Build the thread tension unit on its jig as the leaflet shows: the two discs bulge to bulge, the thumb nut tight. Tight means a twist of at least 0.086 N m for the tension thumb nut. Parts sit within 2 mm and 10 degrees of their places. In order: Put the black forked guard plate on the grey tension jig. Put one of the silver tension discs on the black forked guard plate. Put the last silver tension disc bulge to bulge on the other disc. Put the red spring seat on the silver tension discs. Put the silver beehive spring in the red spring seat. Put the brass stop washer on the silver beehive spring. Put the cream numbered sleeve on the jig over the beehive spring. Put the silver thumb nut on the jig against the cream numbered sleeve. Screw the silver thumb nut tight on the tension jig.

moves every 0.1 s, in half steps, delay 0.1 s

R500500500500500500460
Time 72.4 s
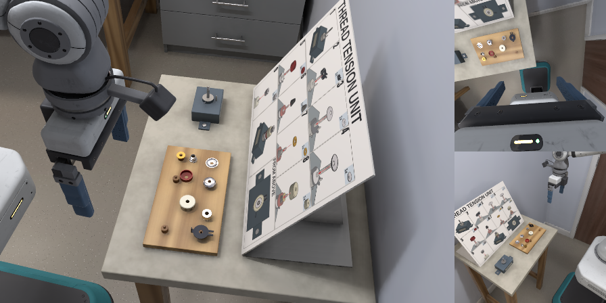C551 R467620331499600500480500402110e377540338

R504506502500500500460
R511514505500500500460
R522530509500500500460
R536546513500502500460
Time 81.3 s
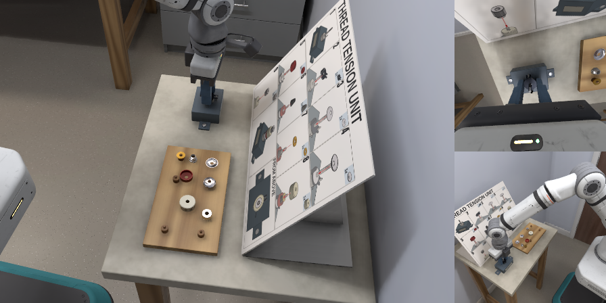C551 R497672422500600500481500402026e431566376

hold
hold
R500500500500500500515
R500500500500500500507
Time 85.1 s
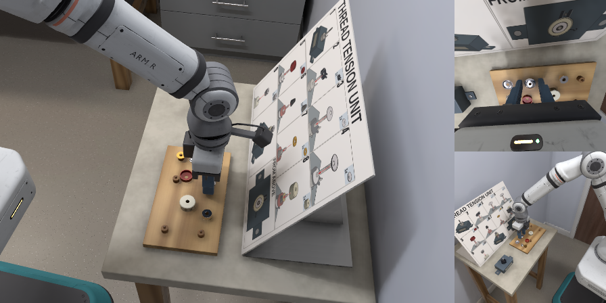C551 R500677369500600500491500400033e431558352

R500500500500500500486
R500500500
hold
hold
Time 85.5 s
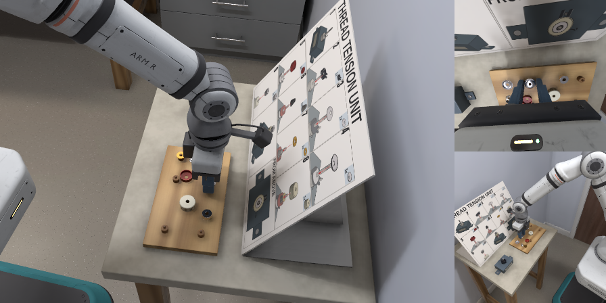C551 R500677369500600500491500400024e431558352

R500500500500500500492
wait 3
R500490500
R499476502
R499456506
R498444517
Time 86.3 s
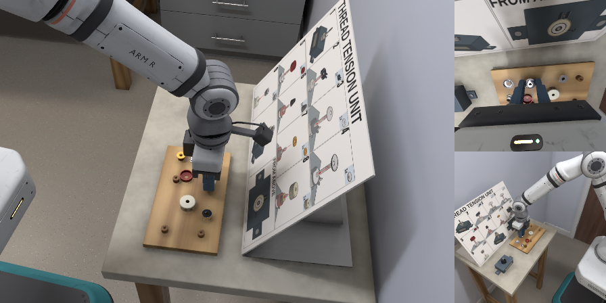C551 R500675369500600500491500400023e430557352

R498448548
R497458581
R493472606
R493480615
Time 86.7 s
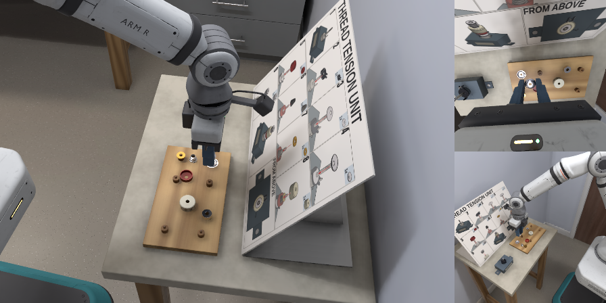C551 R499665379500600500491500400023e425555355

R495486616502500501500
R495486616
R494486609
R493488599
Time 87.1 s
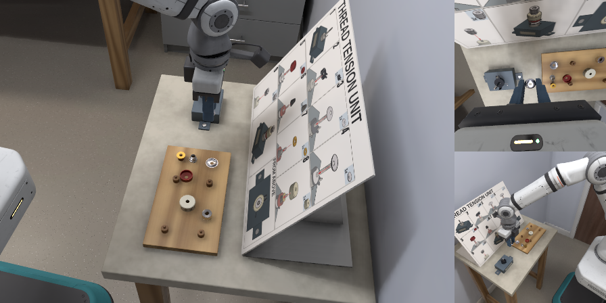C551 R498661403500600499491499400023e426558365

R496502579
R497516559
R499522533
R500520513
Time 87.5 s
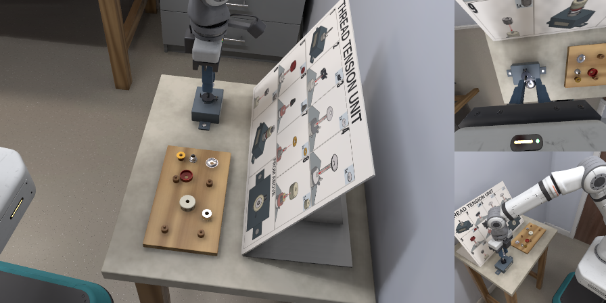C551 R497661420500600499491499400023e428562373

R501510503
R500504500
hold
hold
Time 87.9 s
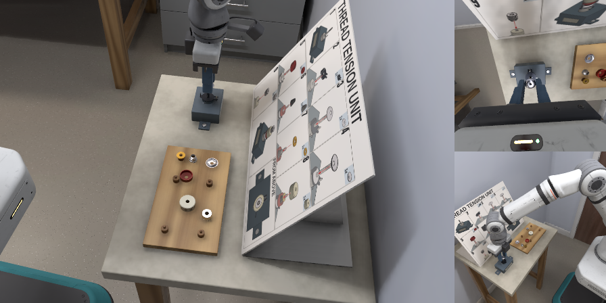C551 R497664422500600500491500400023e429564375

hold
R498502499
R498506499
R500508500
R500508500
R500508500
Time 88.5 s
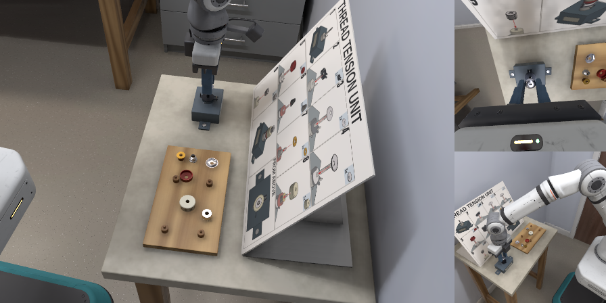C551 R497665422500600500491500400023e429564375

R500510500
R500510500
R500508500
R500506500
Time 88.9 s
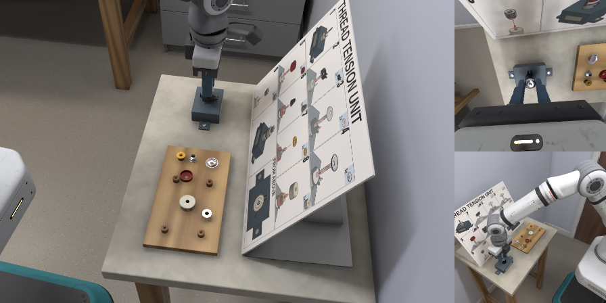C551 R497667422500600500491500400023e430565375

R500504500
R500504500
R498506499
R498510499
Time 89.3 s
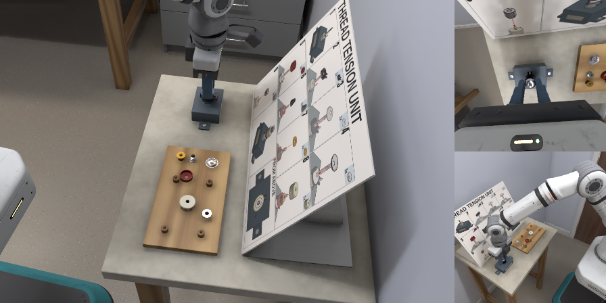C551 R497668422500600500491500400023e430565375

R500512500
R500512500
R500510500
R500508500
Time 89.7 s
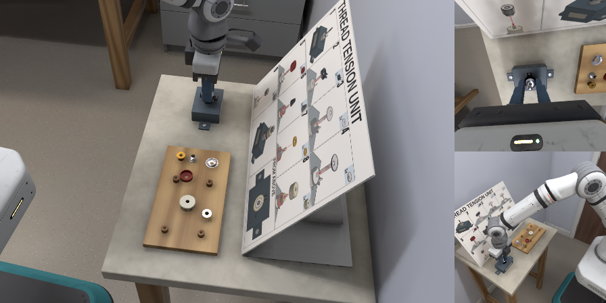C551 R497671422500600500491500400023e431566376

hold
hold
hold
R500500500500500500514
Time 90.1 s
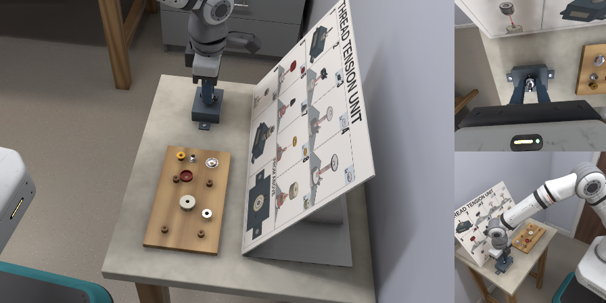C551 R497672422500600500491500400023e431566376

R500500500500500500507
hold
hold
R500494500
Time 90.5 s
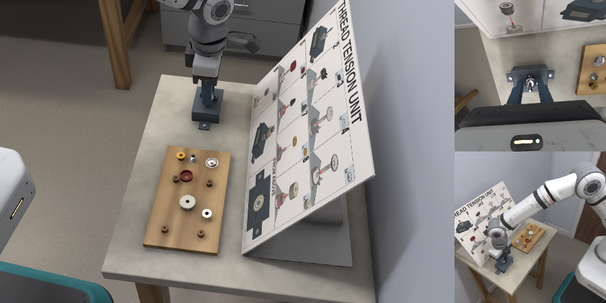C551 R497672422500600500491500400030e431566376

R500482500
R501462494
R501442485
R503448459500500500503
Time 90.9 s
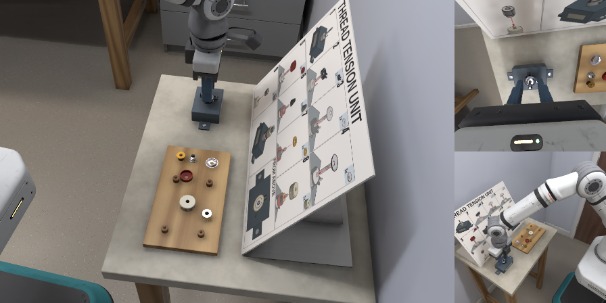C551 R497668421500600500491500400030e430565375

R506476422
R507504396
R509516388
R508520394
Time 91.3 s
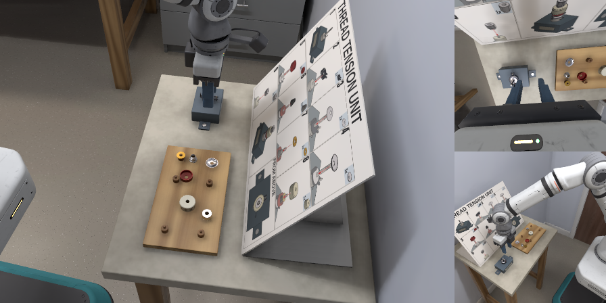C551 R498662407500600500491500400033e427559367

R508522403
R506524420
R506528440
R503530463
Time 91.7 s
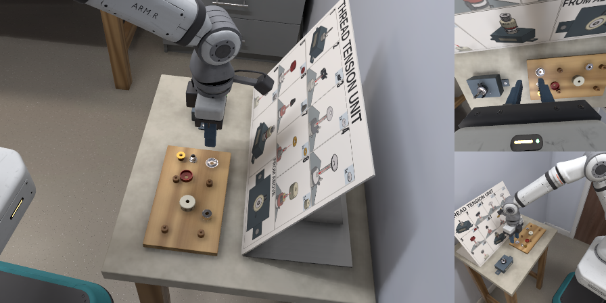C551 R500667387500600501491500400033e428557358

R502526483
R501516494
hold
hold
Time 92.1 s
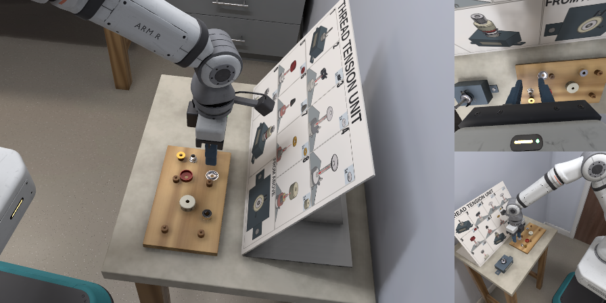C551 R501672382500600500491500400033e430558357

hold
R500500496500466500500
R501500489500432500500
R502500479500418500500
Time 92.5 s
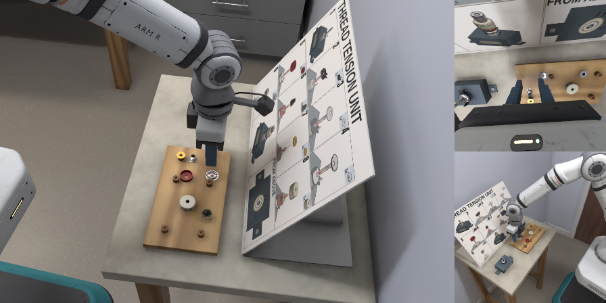C551 R501672382500600500499500400033e430558357

R501500471498416499500
R499500470498416499500
R499500475500420500500
R500498482500436500500
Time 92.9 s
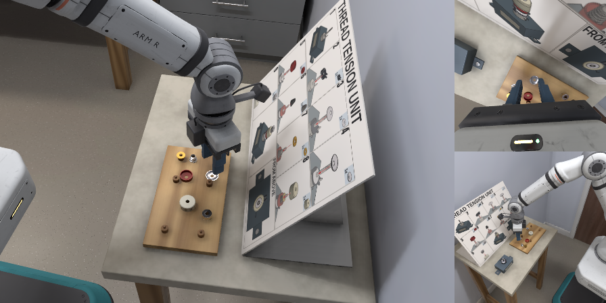C551 R501672377500600500556500417033e430558355

R500498487500454500500
R501498494500476500500
R501500498500492500500
hold
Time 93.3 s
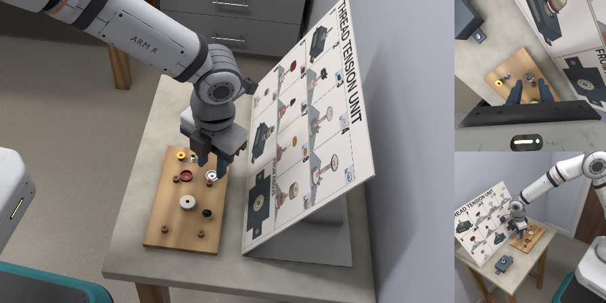C551 R501672374499600500581501442033e430558353

hold
hold
R501508503
R500518504
R500526504
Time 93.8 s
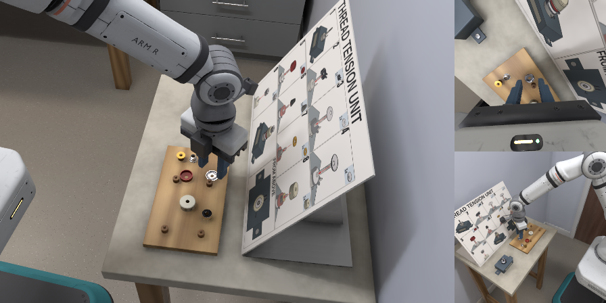C551 R501673374500600500581500442033e430558354

R499528502
R500522500
R500514500
hold
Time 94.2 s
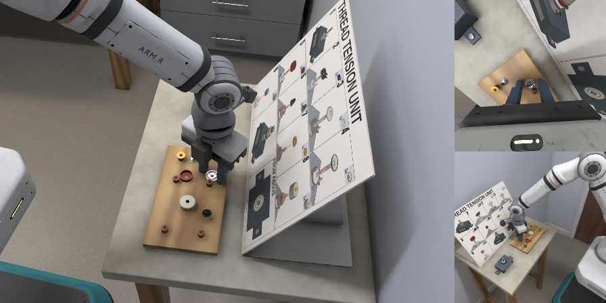C551 R501678374500600500581500442033e433560354

hold
R500502500500500500467
hold
hold
hold
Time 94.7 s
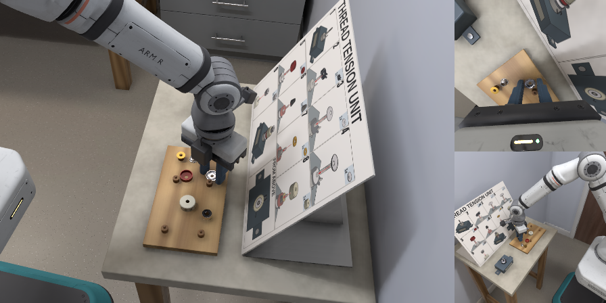C551 R501679374500600500581500442024e433560355

hold
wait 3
R500492500
R500480500500502500500
R500462504500514500500
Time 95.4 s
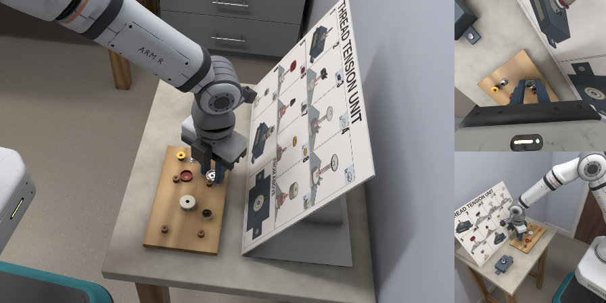C551 R501678374500600500581500442023e433560355

R498448513500530500500
R495446540500540500500
R494450569500544500500
R493464595500546500500
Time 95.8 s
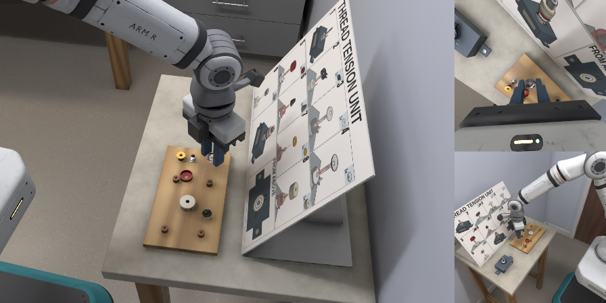C551 R500668380500600500567500425023e428557355

R492474606502546501500
R491478612502546501500
R492478610502546501500
R492480601500548500500
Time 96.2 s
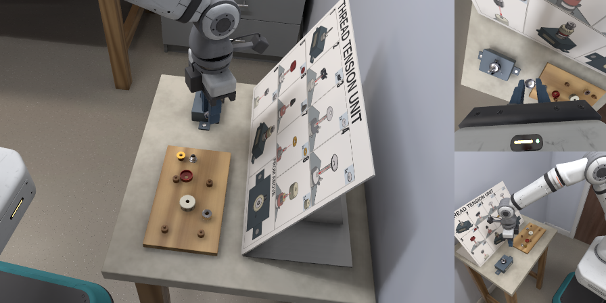C551 R499662402500600500538500408023e427558363

R491486589502548501500
R494500571503546499500
R496514552503544499500
R499520529500534500500
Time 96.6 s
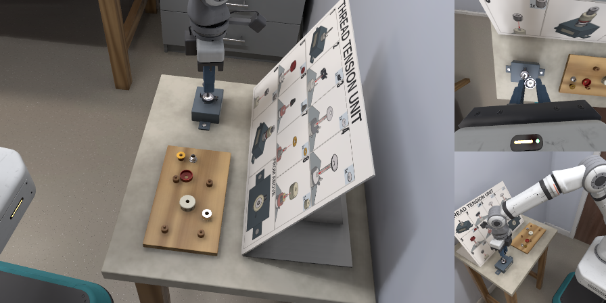C551 R497660419500600500505500400023e427561372

R498518513500522500500
R499512502500512500500
R500504500
hold
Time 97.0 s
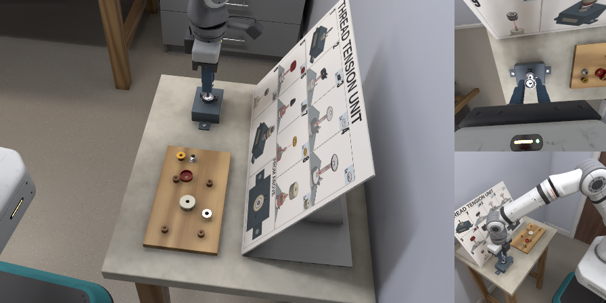C551 R497664422500600500490500400023e428563374

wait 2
R500500500
R500504500
hold
R500506500
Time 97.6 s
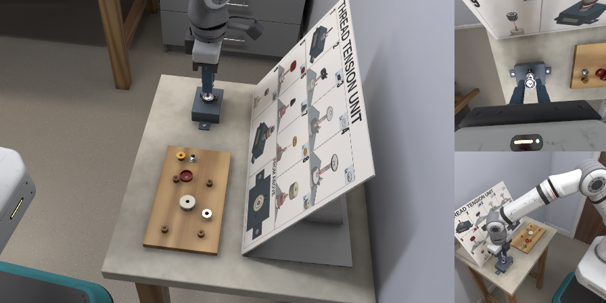C551 R497664422500600500490500400023e429564375

R500508500
R498512499
R498510499
R500508500
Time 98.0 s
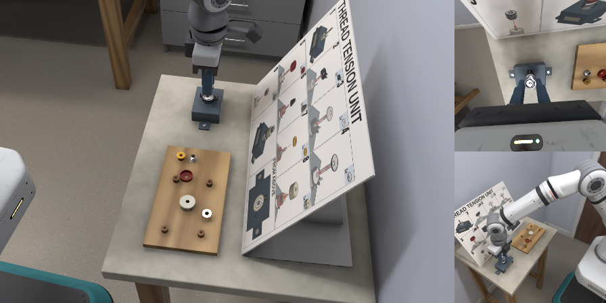C551 R497666422500600500490500400023e429564375

R500506500
R500504500
R500504500
R500508500
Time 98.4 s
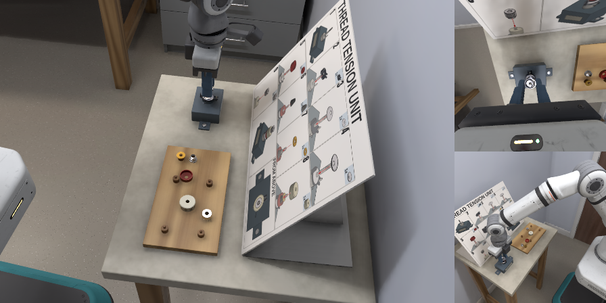C551 R497667422500600500490500400023e430565375

R500510500
R500510500
R500510500
R500512500
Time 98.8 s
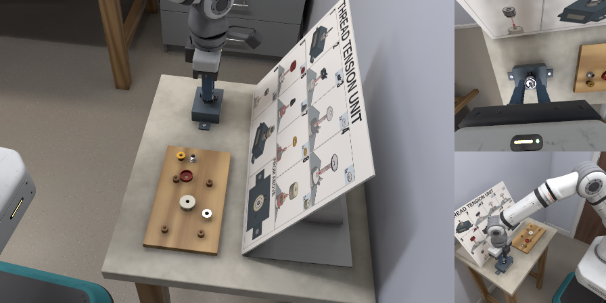C551 R497669422500600500490500400023e430565376

R500510500
R500506500
hold
hold
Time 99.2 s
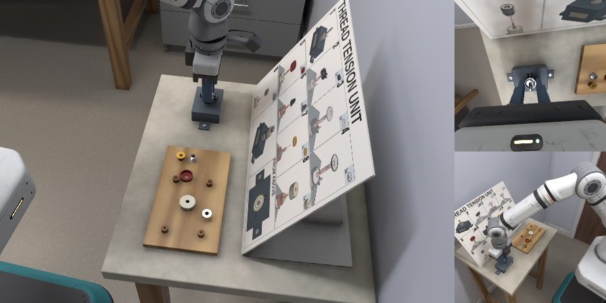C551 R497671422500600500490500400023e431566376

R498500499500500500514
R498500499500500500507
hold
hold
hold
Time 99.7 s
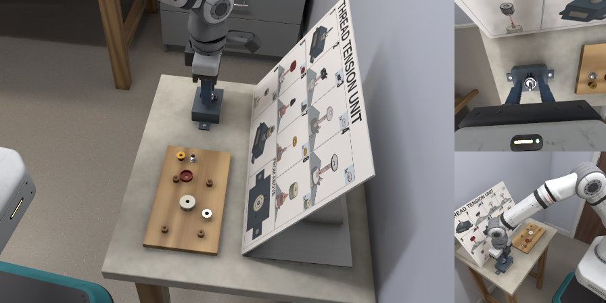C551 R497671422500600500490500400037e431566376

hold
hold
hold
hold
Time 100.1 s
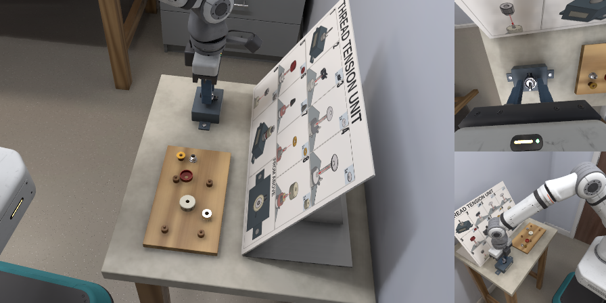C551 R497671422500600500490500400030e431566376

R500492500
R500480500
R499462493
R497446483500498500503
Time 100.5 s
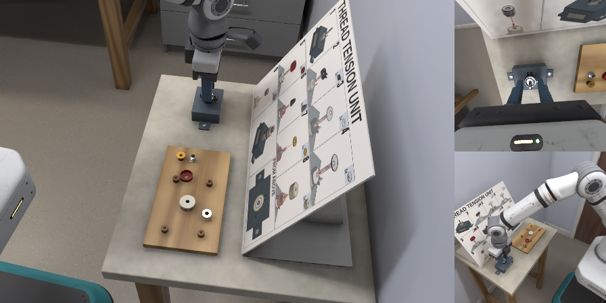C551 R497669422500600500490500400030e430565376

R493452456
R487476424500496500500
R481502401500496500500
R480512394500496500500
